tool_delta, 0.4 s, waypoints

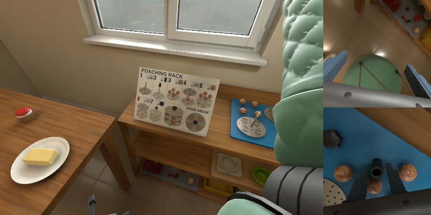R 721 581 395, 0 100 0, -92 0 -39, 34. L -202 746 132, 12 93 35, 97 -18 14, 110. Base. Camera 1438, 0 68 74, 100 0 0

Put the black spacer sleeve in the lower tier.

R500500500501501501466 L500500500500500500500 B500500501
